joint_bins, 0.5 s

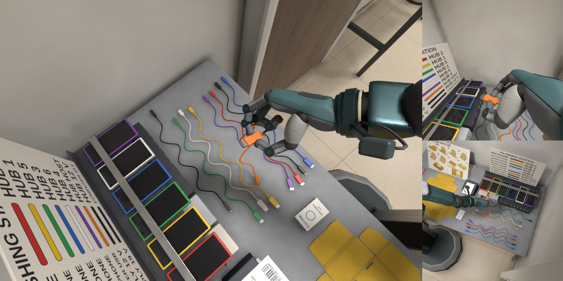R joints -36 27 120 -22 59, 527 384 352, 9 70 -71, 99 -13 0, 5, tips 19 32 107, 18 58 109, 6 45 62. Torso joints 815. Base. Camera 468 499 719, 27 -16 -95, -64 -77 -5

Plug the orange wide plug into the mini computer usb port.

135 173 91 120 128 0 128 132 125 129 125 125 128 128 128 128 128 128 128
